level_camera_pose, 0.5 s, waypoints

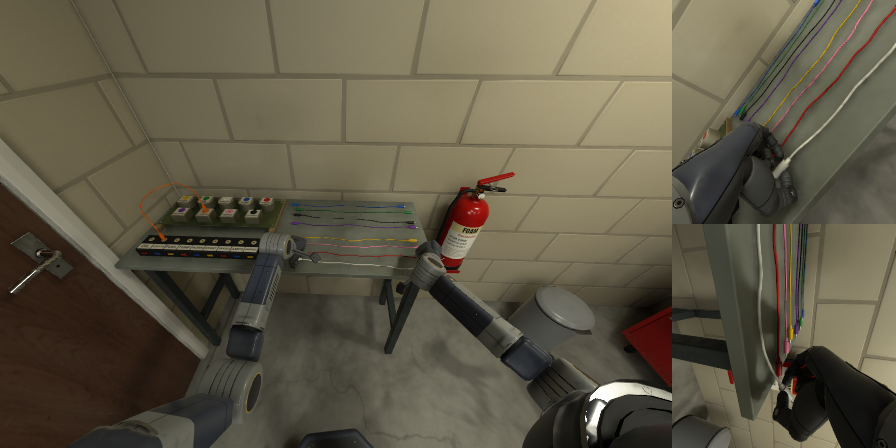R 343 604 489, 74 65 20, -24 -3 97, 1, tips 17 34 106, 19 57 108, 7 44 65, -10 41 58, -21 40 52. L -138 629 519, -13 99 7, -27 3 -96, 9, tips 17 -29 106, 18 -64 107, 6 -43 74, -10 -40 66, -21 -39 60. Base. Camera 625, 0 66 75, 100 0 0
R586651372574565520476497597001t500500500i500500500m500500500r500500500l500500500 L466657380487599507473503404009t500500500i500500500m500500500r500500500l500500500 B500500500

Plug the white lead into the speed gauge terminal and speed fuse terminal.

R586651372574565520476497597000t501502499i500497498 L466658380487599507473503404000t500495501i500509500r500500499l500500499
